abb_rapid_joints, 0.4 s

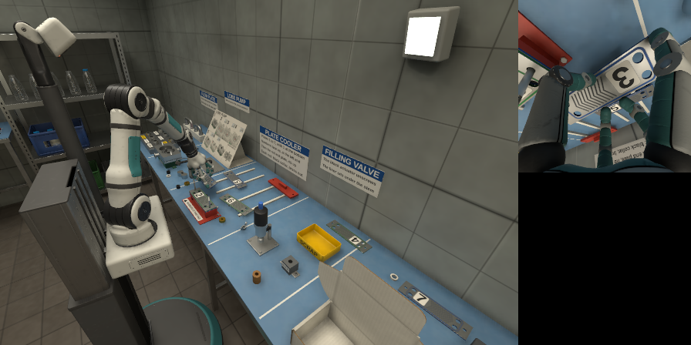R joints -52 15 119 -23 34 62, 416 369 88, 32 5 -95, 94 14 32, 49, tips 0 -33 146, 89 -29 145, 18 27 146, -17 27 146, -90 -29 145. Torso joints 644. Base. Camera 153 -788 786, 39 77 -51, 89 -46 0
MoveAbsJ [-52.2,15.5,118.6,-23.1,34.2,61.7], vmax, fine, tool0;
g_MoveTo 49.2;
Set_thumb [0.0,-32.8,146.0];
Set_index [89.3,-29.4,144.6];
Set_middle [17.5,27.4,145.7];
Set_ring [-17.5,27.3,145.8];
Set_little [-89.8,-28.9,145.1];
Set_torso [644.4];
Set_base [0.0,0.0,0.0];

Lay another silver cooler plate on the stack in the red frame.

MoveAbsJ [-49.7,10.2,116.1,-12.9,43.8,50.5], vmax, fine, tool0;
g_MoveTo 34.3;
Set_thumb [0.0,-25.7,143.3];
Set_index [89.4,-29.6,144.5];
Set_middle [14.9,21.2,143.3];
Set_ring [-15.4,22.1,144.0];
Set_little [-89.8,-28.9,144.8];
Set_base [0.0,-0.1,0.0];
